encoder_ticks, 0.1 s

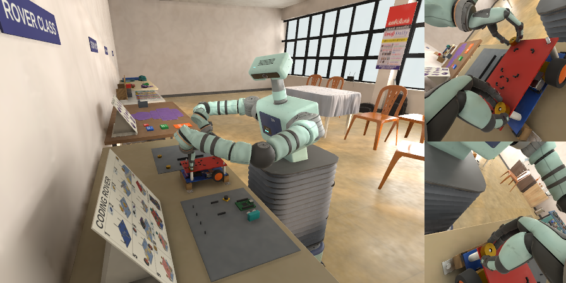R joints 88 54 -62 111 137 -81 -25, 426 -40 102, 0 0 -100, -49 87 0, 20, tips 13 22 104, 20 55 105, 5 55 105. L joints 89 43 -56 73 138 -94 -31, 583 56 106, -1 0 -100, 25 97 0, 21, tips 13 -23 104, 20 -57 105, 5 -58 105. Torso joints 136. Base. Camera 793 930 560, -31 -88 -35, -94 34 -1
3045,2660,1337,3308,3601,1125,1759,20,13,22,104,20,55,105,5,55,105,3063,2533,1408,2879,3623,983,1701,21,13,-23,104,20,-57,105,5,-58,105,136,0,0,2048

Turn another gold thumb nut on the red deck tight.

3048,2735,1307,3432,3358,1312,2078,3,14,35,101,19,51,104,5,51,103,3048,2622,1371,3057,3398,1215,1999,22,13,-24,103,20,-58,105,5,-59,105,136,0,0,2048
